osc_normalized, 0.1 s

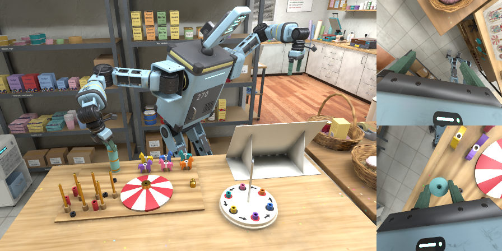R 11 -598 146, -2 34 -94, 100 5 0, 43. L 422 418 380, 0 0 -100, 0 -100 0, 110. Base. Camera 966 -1044 727, -63 64 -44, 72 69 -2

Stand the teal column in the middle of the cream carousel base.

[0.003, 0.000, 0.019, 0.000, 0.001, -0.006, 0.40, 0.000, 0.000, 0.000, 0.000, 0.000, 0.000, -1.00, 0.000, 0.000, 0.000]
